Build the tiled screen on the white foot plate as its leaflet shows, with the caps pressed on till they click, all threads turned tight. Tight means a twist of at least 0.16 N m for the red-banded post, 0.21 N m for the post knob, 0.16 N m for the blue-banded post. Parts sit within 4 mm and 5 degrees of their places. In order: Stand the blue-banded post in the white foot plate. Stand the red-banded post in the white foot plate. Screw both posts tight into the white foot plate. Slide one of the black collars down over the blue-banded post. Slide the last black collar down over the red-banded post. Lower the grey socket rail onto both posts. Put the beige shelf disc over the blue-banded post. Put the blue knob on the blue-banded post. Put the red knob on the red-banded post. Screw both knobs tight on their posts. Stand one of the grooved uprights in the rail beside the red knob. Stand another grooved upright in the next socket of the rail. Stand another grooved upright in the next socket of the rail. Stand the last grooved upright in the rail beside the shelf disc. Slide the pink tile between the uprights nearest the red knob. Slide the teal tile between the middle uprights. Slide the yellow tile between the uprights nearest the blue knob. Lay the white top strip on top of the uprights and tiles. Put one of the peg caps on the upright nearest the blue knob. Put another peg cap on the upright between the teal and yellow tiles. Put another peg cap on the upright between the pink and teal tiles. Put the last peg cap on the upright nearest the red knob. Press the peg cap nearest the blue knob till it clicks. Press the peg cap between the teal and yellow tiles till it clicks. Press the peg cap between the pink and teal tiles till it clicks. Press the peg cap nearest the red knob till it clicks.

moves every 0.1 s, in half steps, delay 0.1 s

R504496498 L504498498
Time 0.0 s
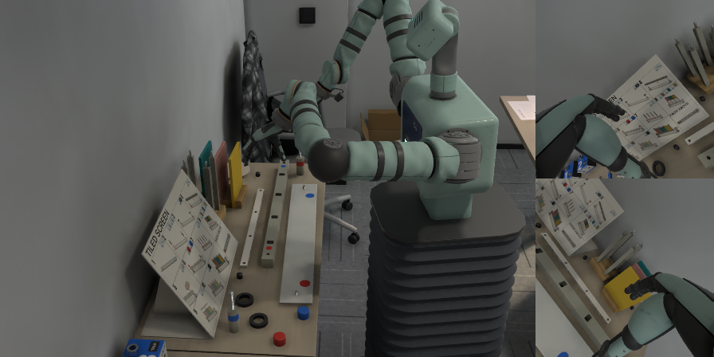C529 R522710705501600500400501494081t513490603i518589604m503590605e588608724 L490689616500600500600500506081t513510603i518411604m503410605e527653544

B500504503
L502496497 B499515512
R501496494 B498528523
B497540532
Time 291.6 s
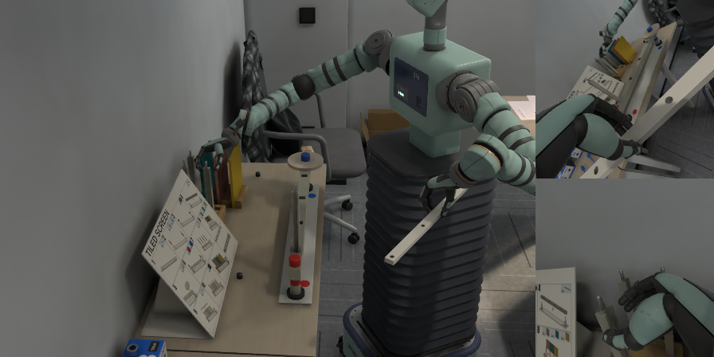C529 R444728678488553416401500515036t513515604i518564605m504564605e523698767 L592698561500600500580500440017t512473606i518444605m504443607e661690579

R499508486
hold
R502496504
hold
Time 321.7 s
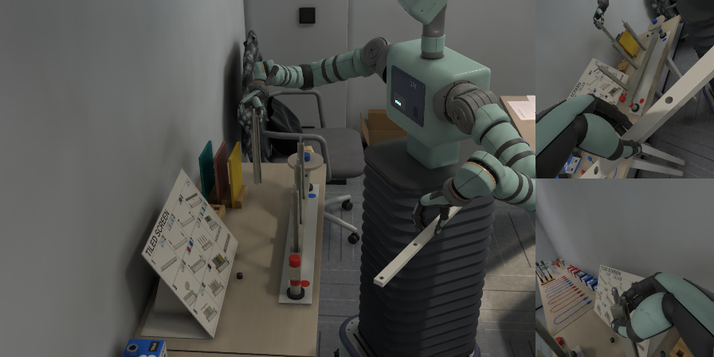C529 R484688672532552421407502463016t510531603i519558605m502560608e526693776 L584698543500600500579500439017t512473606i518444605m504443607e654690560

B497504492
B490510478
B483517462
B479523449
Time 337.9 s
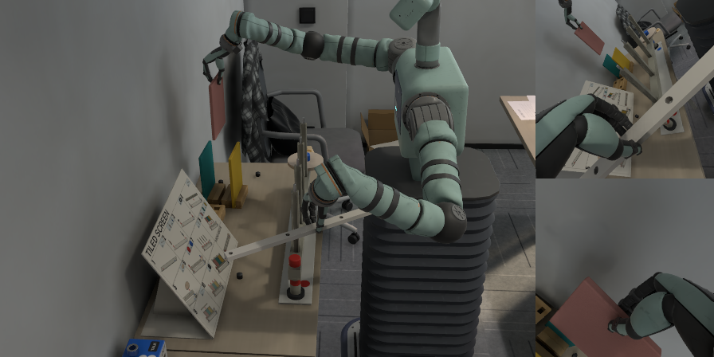C529 R452668716500600499402500517005t513528606i517546606m503545605e531657753 L520698550500600500546500411017t512473606i518444605m504443607e590690537

R526404465
R538416446
R547440431500498500500
R555460419
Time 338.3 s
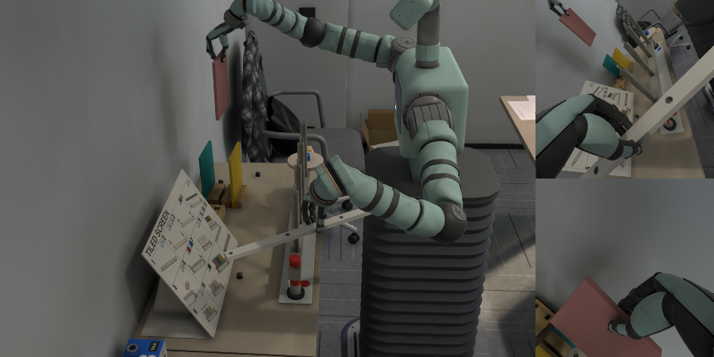C529 R458649706499600499401499517005t513528606i517546606m503545605e530644746 L520698550500600500546500411017t512473606i518444605m504443607e590690537

R558478414499496502500
R559490412
R559498412498498499500
R557498411498498499500
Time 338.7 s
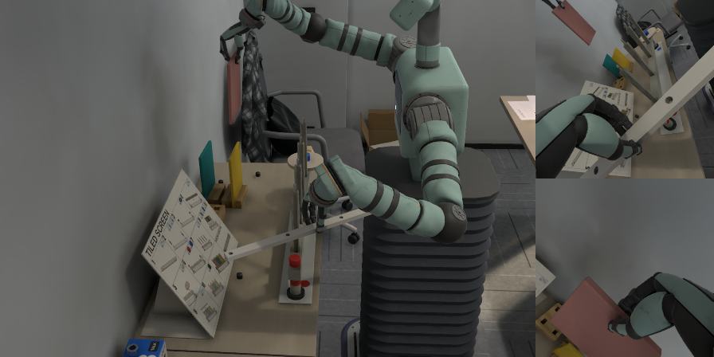C529 R470645686498600499401498514005t513528606i517546606m503545605e530639740 L520698550500600500546500411017t512473606i518444605m504443607e590690537

R558496409
R560496410498496499500
R560496410
R559496412499498502500
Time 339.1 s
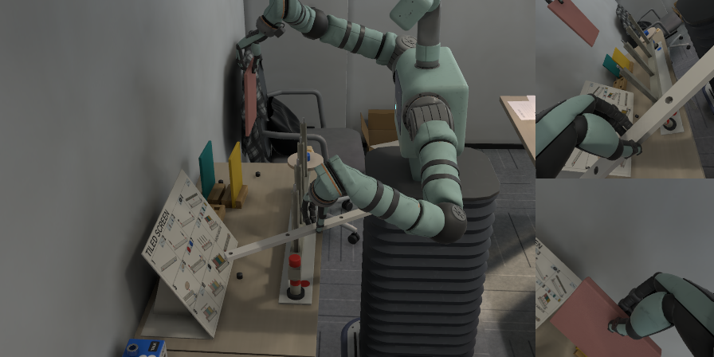C529 R483646666499600498401499512005t513528606i517546606m503545605e531633730 L520698550500600500546500411017t512473606i518444605m504443607e590690537

R559496412499496502500e510482434
R559496412e514486428
R559496412497498501500e520484425
R559498412497498501500
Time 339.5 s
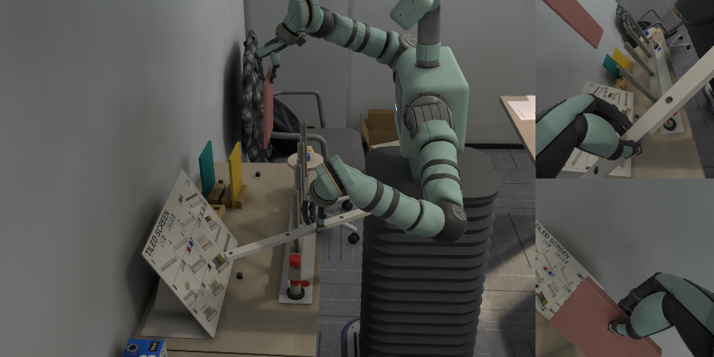C529 R495645645498600498401498511005t513528606i517546606m503545605e534627715 L520698550500600500546500411017t512473606i518444605m504443607e590690537

R559496412497496501500
R551496425
R529498461
R510496492
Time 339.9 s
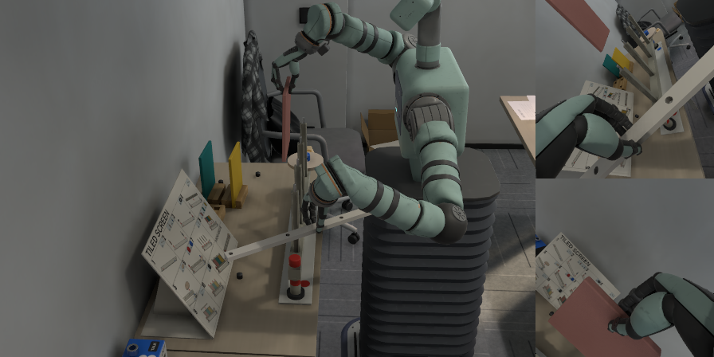C529 R506646627498600497400498509005t513528606i517546606m503545605e540624699 L520698550500600500546500411017t512473606i518444605m504443607e590690537

hold
hold
hold
hold
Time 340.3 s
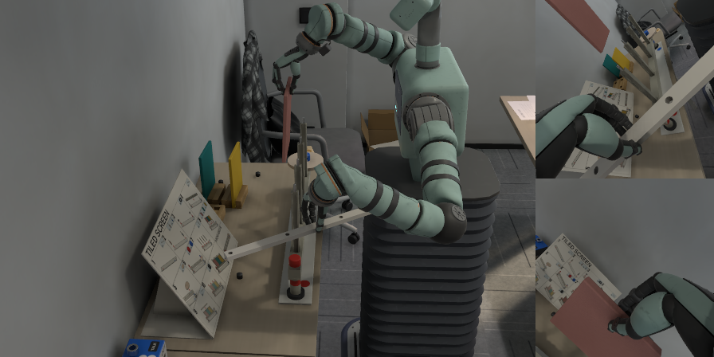C529 R506646627498600497400498509005t513528606i517546606m503545605e541624698 L520698550500600500546500411017t512473606i518444605m504443607e590690537

hold
R506496501
hold
hold
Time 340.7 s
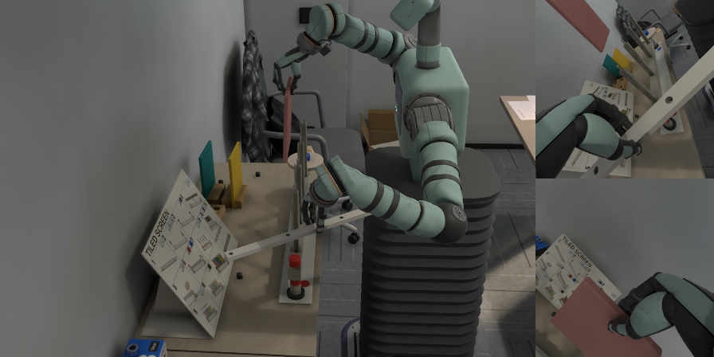C529 R507645626498600497400498509005t513528606i517546606m503545605e541624698 L520698550500600500546500411017t512473606i518444605m504443607e590690537

hold
hold
B500504500
B500515499
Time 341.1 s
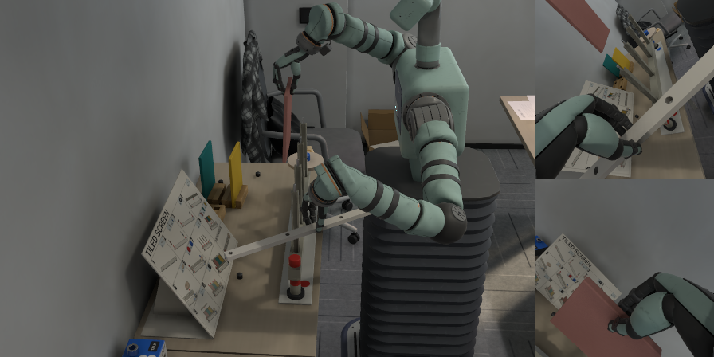C529 R507645627498600497400498509005t513528606i517546606m503545605e541624698 L520698550500600500546500411017t512473606i518444605m504443607e590690537

B500529499
B500538499
B500538499
B500529499
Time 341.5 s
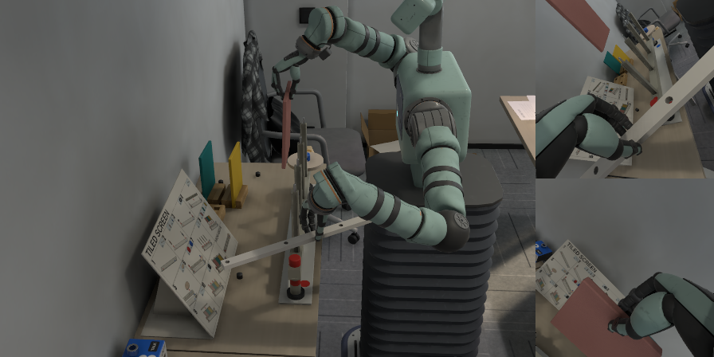C529 R505645614498600496400498509005t513528606i517546606m503545605e540624686 L518698538500600499546500411017t512473606i518444605m504443607e589690526

B500515500
hold
R505490541497500501500
hold
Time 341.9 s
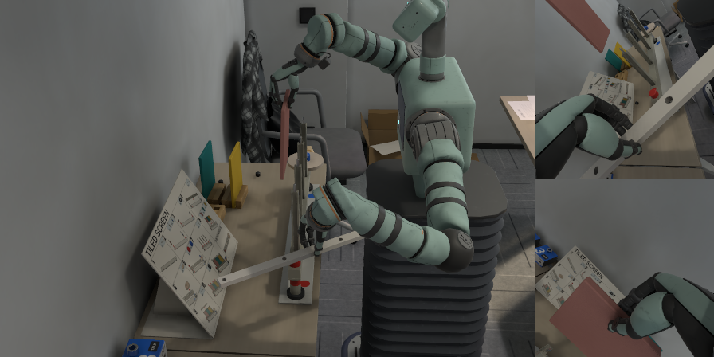C529 R504645607497600497400498509005t513528606i517546606m503545605e538623681 L517699531500600500546500411017t512473606i518444605m504443607e588690517

hold
hold
hold
hold
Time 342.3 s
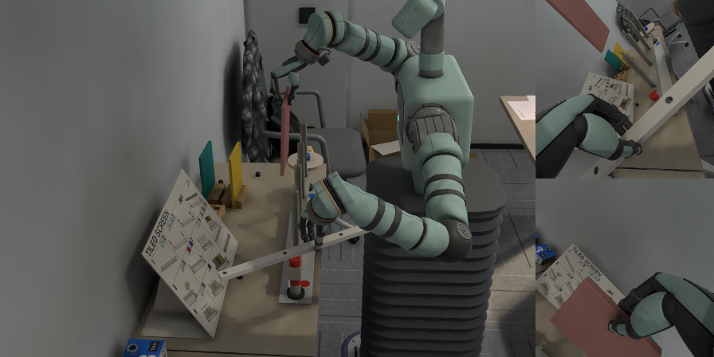C529 R505646608498600497400498509005t513528606i517546606m503545605e539624679 L518698532500600500546500411017t512473606i518444605m504443607e588690518

hold
hold
R517494529
R528498538
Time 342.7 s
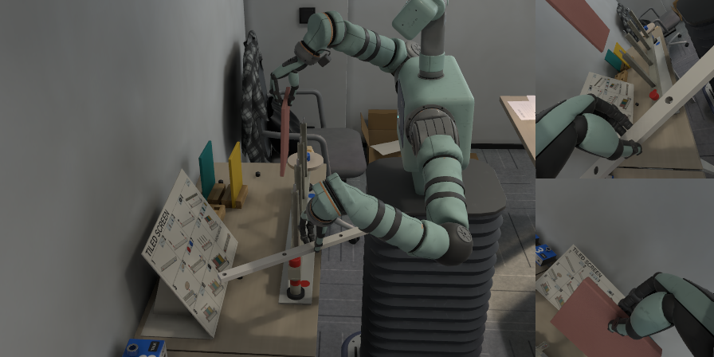C529 R505645609497600497400498509005t513528606i517546606m503545605e539624680 L517698532500600500546500411017t512473606i518444605m504443607e588690518

R532510543500498500500
R532522543
R521530531
R510530518
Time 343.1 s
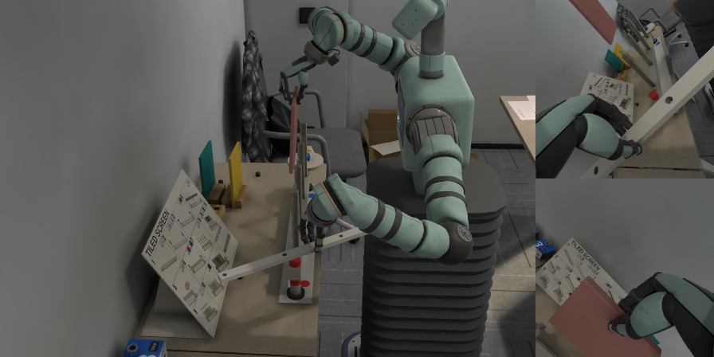C529 R511649618497600496400497508005t513528606i517546606m503545605e536621691 L518698531500600500546500411017t512473606i518444605m504443607e588690518

R505518508
hold
R504498500
hold
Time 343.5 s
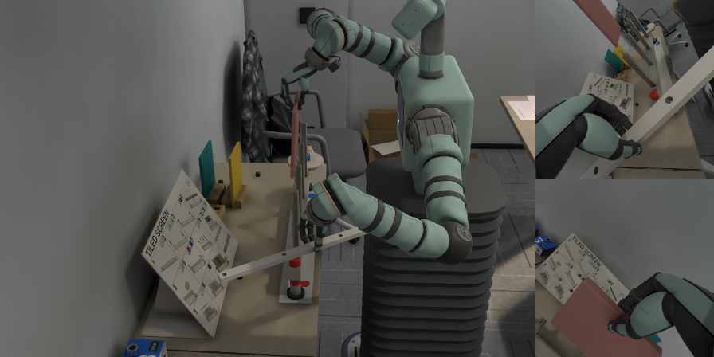C529 R511653619497600497400498508005t513528606i517546606m503545605e535623693 L517698532500600500546500411017t512473606i518444605m504443607e588690518

L503496502
R501496503498498496500
R497496501495498492500
R497496498495498492500e493518493
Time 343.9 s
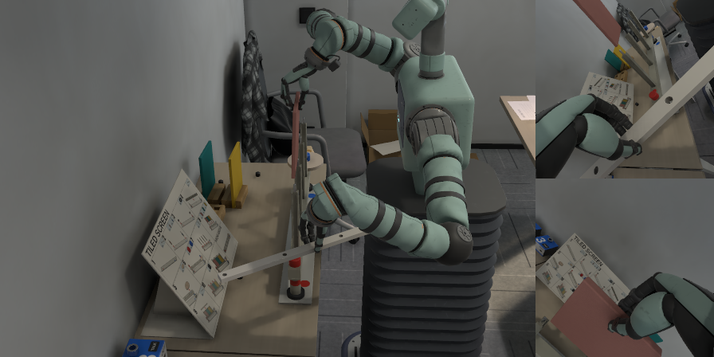C529 R511653619499600496400500507005t513528606i517546606m503545605e535623693 L518698532500600500546500411017t512473606i518444605m504443607e588690518

R498496499496498495500
R500496500
hold
hold
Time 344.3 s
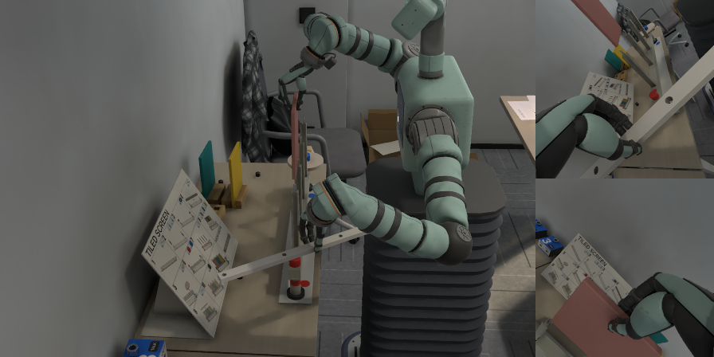C529 R510653618503600493400503506005t513528606i517546606m503545605e534626693 L517698532500600500546500411017t512473606i518444605m504443607e588690518

hold
R504502505
R504510505
R502514504
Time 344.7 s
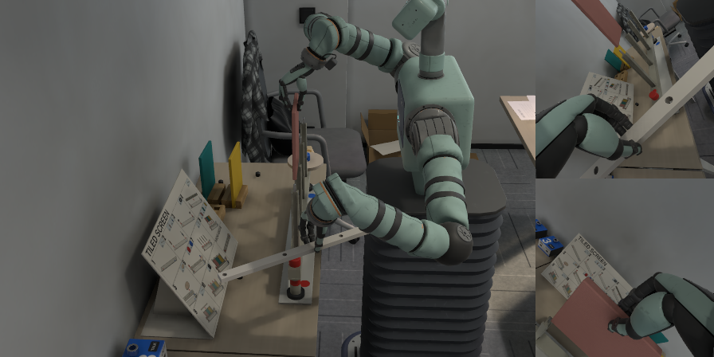C529 R510654618503600493400503506005t513528606i517546606m503545605e534626693 L518698532500600500546500411017t512473606i518444605m504443607e588690518

R502514504
R503522502
R502528501501502498500
R502528501
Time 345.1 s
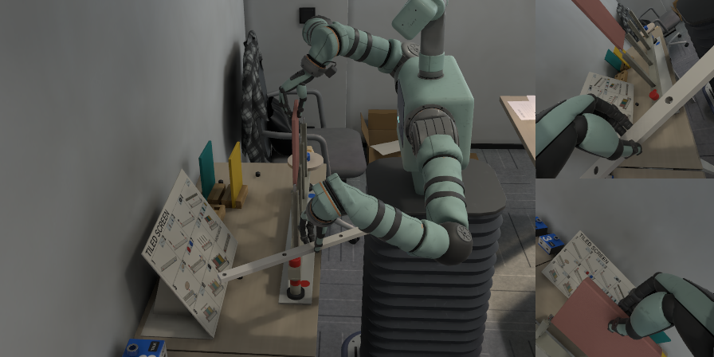C529 R510659618503600494400503507005t513528606i517546606m503545605e532628694 L517698532500600500546500411017t512473606i518444605m504443607e588690518

R503526502
R503514502
R503502502
hold
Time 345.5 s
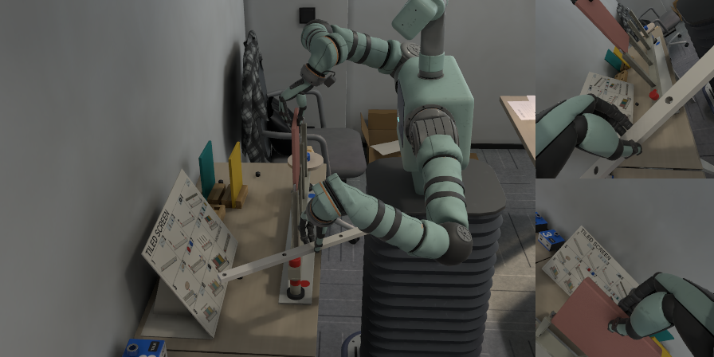C529 R510664618503600494400504507005t513528606i517546606m503545605e531631693 L517698532500600500546500411017t512473606i518444605m504443607e588690518

hold
hold
R503518502e492522498
R503542502
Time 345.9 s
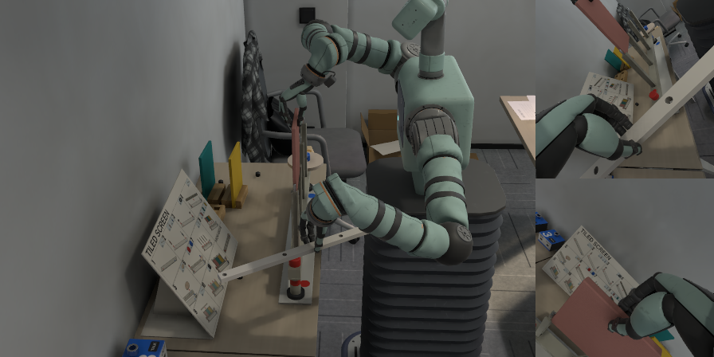C529 R510665618503600494400504507005t513528606i517546606m503545605e531631693 L518698532500600500546500411017t512473606i518444605m504443607e588690518

R501562503
R501576503
R503580502e485560498
R503580502
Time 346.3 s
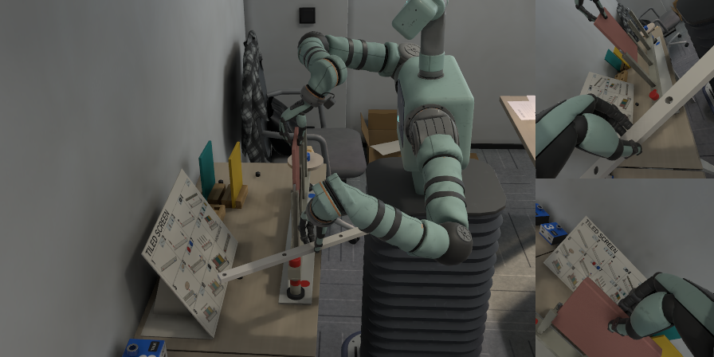C529 R510680618503600494400504507005t513528606i517546606m503545605e528640694 L517698532500600500546500411017t512473606i518444605m504443607e588690518

R502580504
R505580503
R503572502e496554495
R503562502e498552496
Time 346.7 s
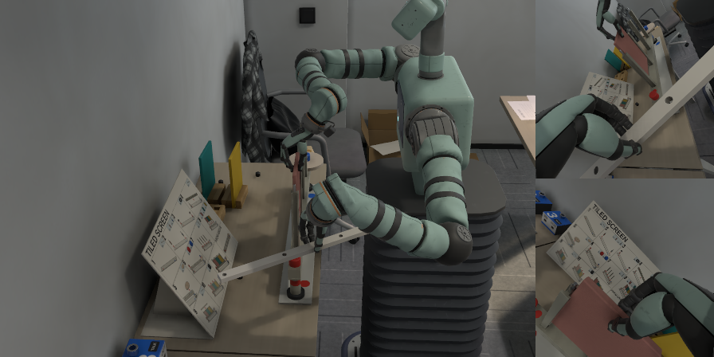C529 R510699618503600494400504507005t513528606i517546606m503545605e526652694 L517698532500600500546500411017t512473606i518444605m504443607e588690518

R503546502
R502528504
R502512504
R503502502
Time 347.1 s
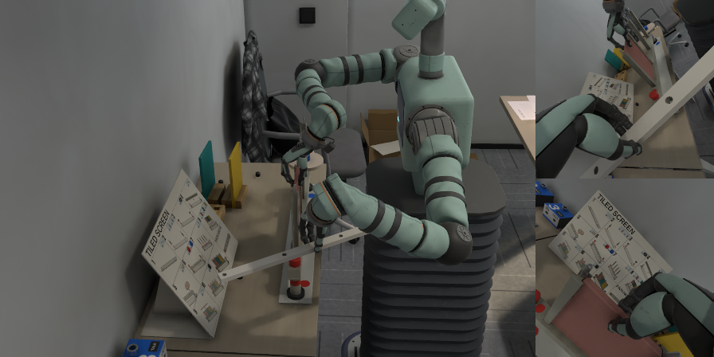C529 R510708618503600494400504507005t513528606i517546606m503545605e525661694 L517698532500600500546500411017t512473606i518444605m504443607e588690518

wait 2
Rt499504499i500495498m500501500
Rt500501500i500498500m500501500
Rt500499500i500501500
Ri500501500
Rt500499500i500502500m500501500
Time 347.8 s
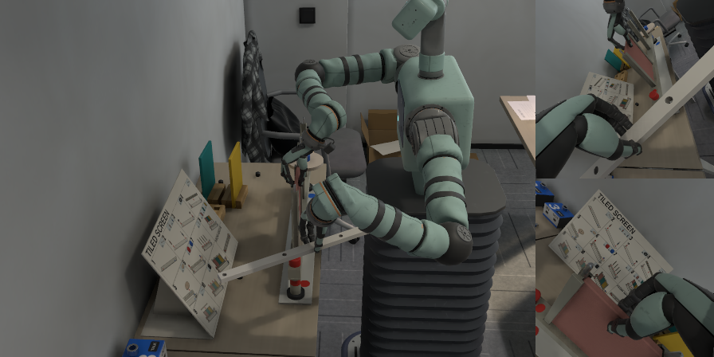C529 R510709618503600494400504507007t513526606i517546606m503547605e525661694 L517698532500600500546500411017t512473606i518444605m504443607e588690518

Rt500498500i500503500m500503500
Rt500495499i500507499m500506500
Rt500492499i500511499m500511500
Ri500512500m500511500
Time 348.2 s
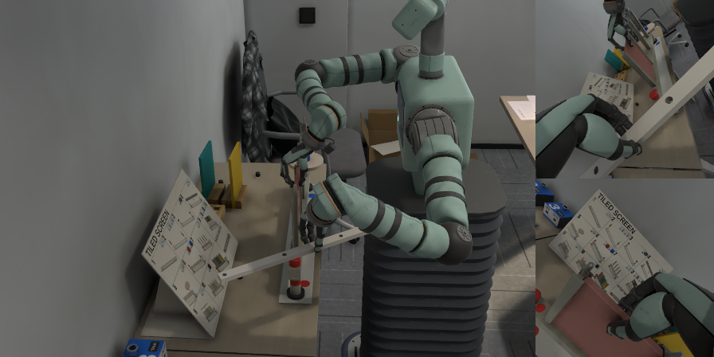C529 R510709618503600494400504507013t512524606i517549606m503549605e525661694 L517698532500600500546500411017t512473606i518444605m504443607e588690518

Ri500508500
Rt500499500
hold
hold
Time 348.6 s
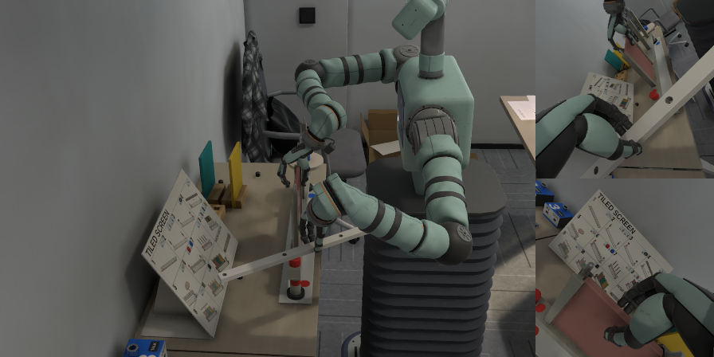C529 R510709618503600494400504507030t512518605i517560606m503560605e525661694 L518698532500600500546500411017t512473606i518444605m504443607e588690518

hold
R503494502
R503474502
R502452504
R501442506
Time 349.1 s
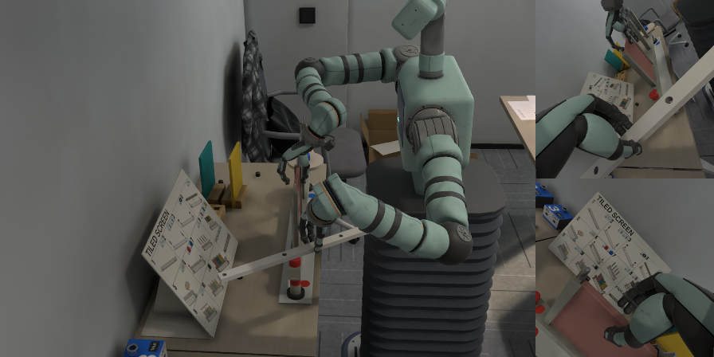C529 R510705618503600494400504507030t512518605i517561605m503560605e525659694 L517698532500600500546500411017t512473606i518444605m504443607e588690518

R496442510
R482464533e497490528
R463488560502502501500e492514554
R450508577
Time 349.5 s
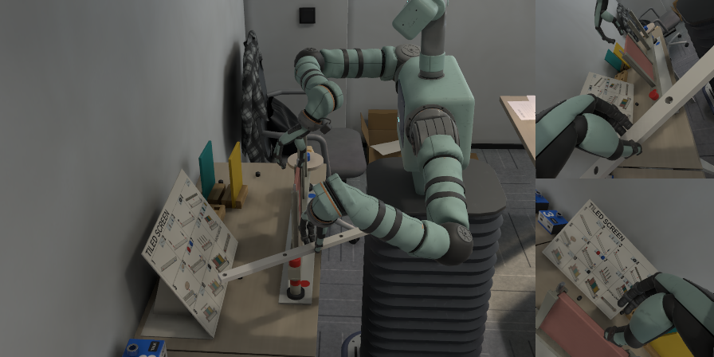C529 R508696621503600494400504507030t512518605i517561605m503560605e525653697 L518698531500600500546500411017t512473606i518444605m504443607e588690518

R447520582502502501500
R446524584502504501500
R446524584
R447522582502502501500
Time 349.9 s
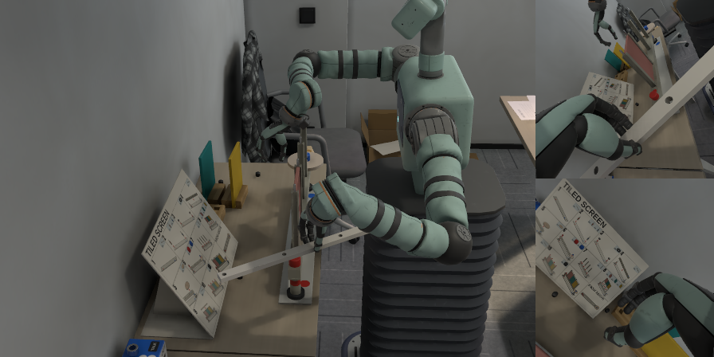C529 R496700638503600495400503509030t512518605i517561605m503560605e524660714 L517698532500600500546500411017t512473606i518444605m504443607e588690518

R447522582502504501500
R446522584e515536556
R446522584501502503500e517534553
R446524584502502504500e518530547
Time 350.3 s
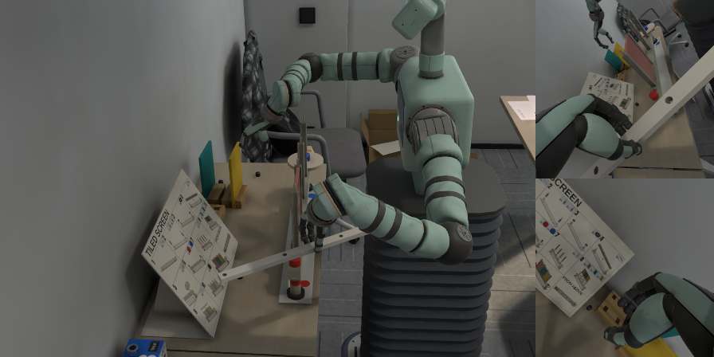C529 R482707659503600496401503511030t512518605i517561605m503560605e527667728 L518698532500600500546500411017t512473606i518444605m504443607e588690518

R446524584503502502500
R446522584502504501500
R447522582
R447522582502502501500
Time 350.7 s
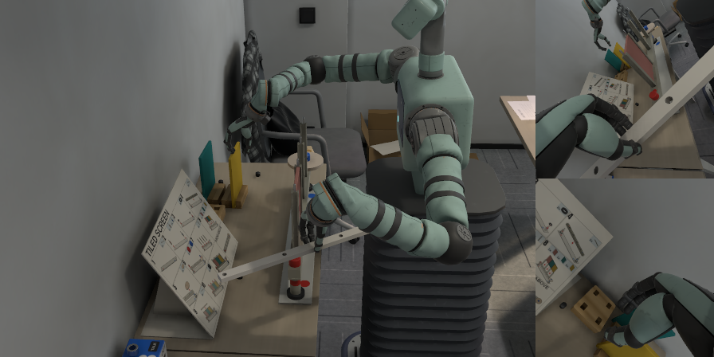C529 R469712677502600497401502514030t512518605i517561605m503560605e531673738 L518698532500600500546500411017t512473606i518444605m504443607e588690518

R446522584501502503500
R448524585501504503500
R447522582
R447522582503502502500
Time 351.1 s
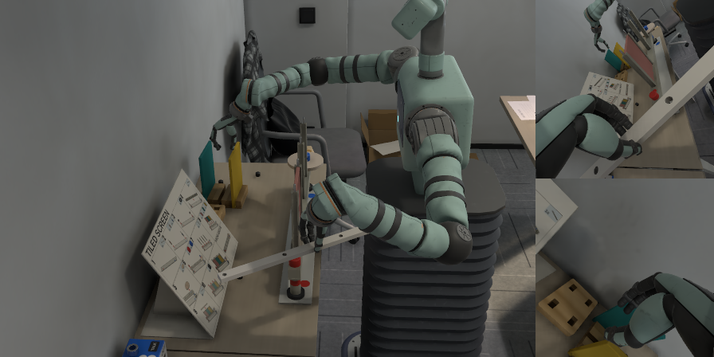C529 R456718696501600498401502515030t512518605i517561605m503560605e535676743 L517698532500600500546500411017t512473606i518444605m504443607e588690518

R447522582502502504500
R448522581501504503500
R451520576
R461514560501502503500
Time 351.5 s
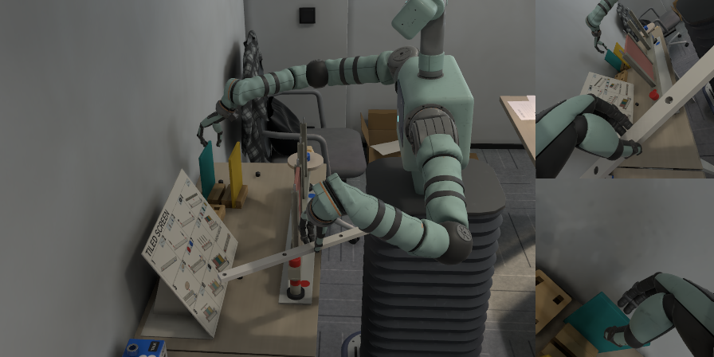C529 R444724714501600499402501517030t512518605i517561605m503560605e535678743 L517698532500600500546500411017t512473606i518444605m504443607e588690518

R474508543
R487502520
R499498506502500501500
hold
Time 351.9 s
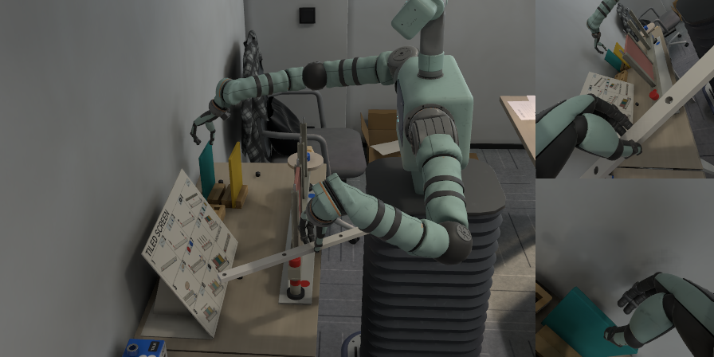C529 R438726722500600499402500518030t512518605i517561605m503560605e533678739 L517698532500600500546500411017t512473606i518444605m504443607e588690518

hold
hold
hold
R500496500
hold
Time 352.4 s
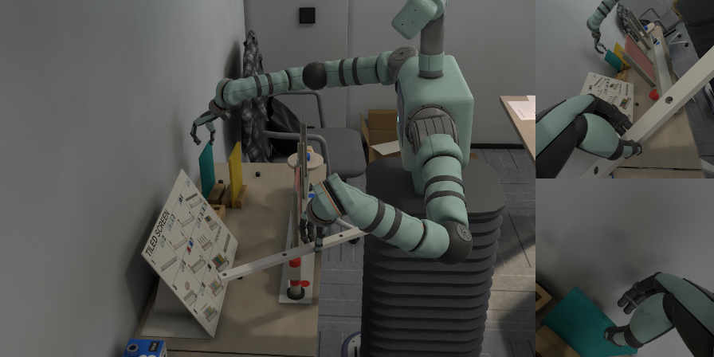C529 R438726722500600500402500518030t512518605i517561605m503560605e533678739 L517698532500600500546500411017t512473606i518444605m504443607e588690518

R503498499
hold
hold
hold
R503518502t500502500i500498500m500499500
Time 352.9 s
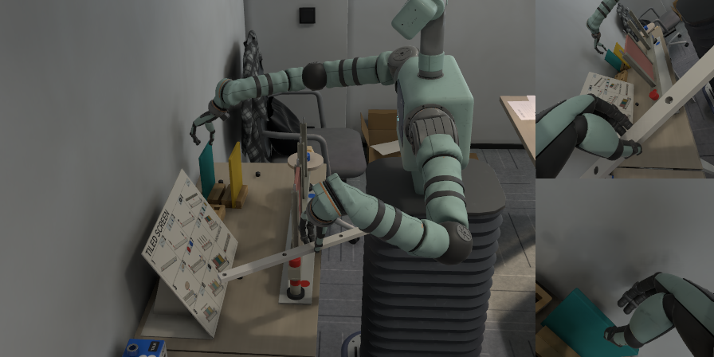C529 R438726721500600500402500518030t512518605i517561605m503560605e532678738 L517698532500600500546500411017t512473606i518444605m504443607e588690518

R502538501
R502540501
R503534502
R503518502
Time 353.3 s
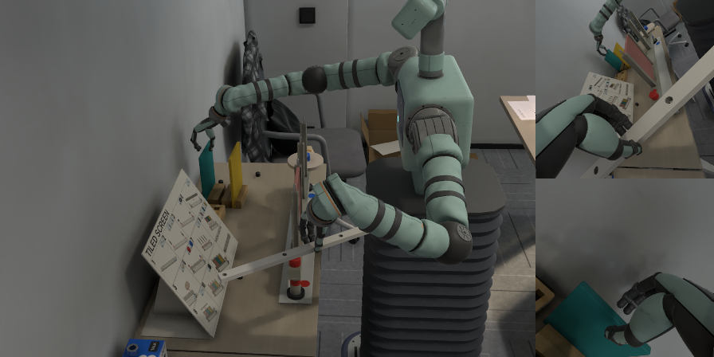C529 R438733721500600500402500518027t513519605i517559605m503559605e532681736 L517698532500600500546500411017t512473606i518444605m504443607e588690518

hold
hold
hold
hold
Rt501512499i501494500m500493501
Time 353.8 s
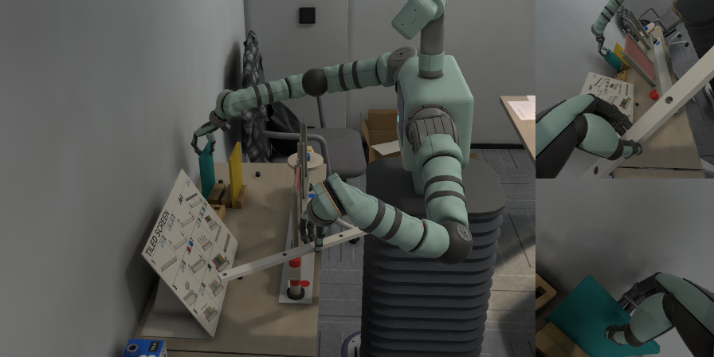C529 R438736721500600500402500518027t513520605i517559605m503559605e532682735 L518698532500600500546500411017t512473606i518444605m504443607e588690518

hold
Rt501510500i501494501m500493501
Ri500494500m500492499
Ri500494500m500493499
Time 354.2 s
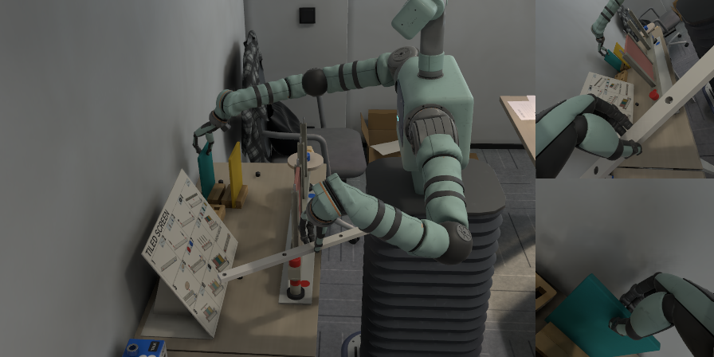C529 R438736721500600500402500518010t514531605i518553606m503552607e532682735 L517698532500600500546500411017t512473606i518444605m504443607e588690518

Ri499493499m500492498
Rt500504499i499493499m501490497
Rt500506498i499493499
Rt499507497i499492498
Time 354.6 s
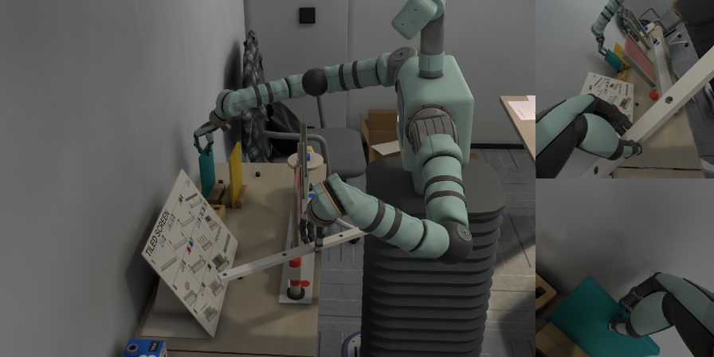C529 R438735721500600500402500518006t513528606i518547606m503547606e532682735 L518698532500600500546500411017t512473606i518444605m504443607e588690518

Rt499509497i500491497m500493497
Rt499512496i500494497
hold
hold
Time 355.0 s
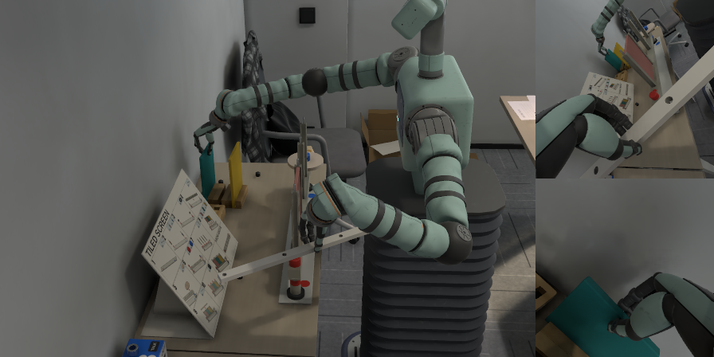C529 R438736721500600500402500518005t513527605i518545605m503545606e532682735 L517698532500600500546500411017t512473606i518444605m504443607e588690518

hold
hold
R505496503
hold
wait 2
